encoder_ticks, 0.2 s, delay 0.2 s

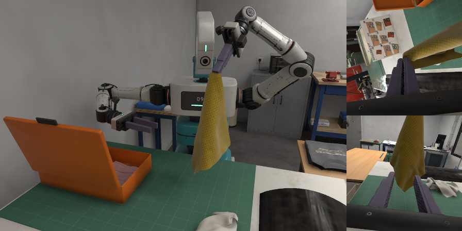R joints 89 99 -96 124 -5 51 -93, 362 -195 213, 24 97 -9, 97 -24 0, 44. L joints 136 34 -71 94 -76 91 -43, 439 70 474, 64 -36 -67, -63 25 -74, 2. Torso joints 403. Base. Camera 1318 81 629, -92 -18 -34, -18 98 -1
3064,3178,955,3456,1986,2629,986,44,3596,2434,1237,3114,1179,3085,1555,2,403,0,0,2048

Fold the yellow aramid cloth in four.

3064,3178,955,3456,1986,2629,986,44,3596,2435,1237,3114,1179,3085,1556,6,403,0,0,2048
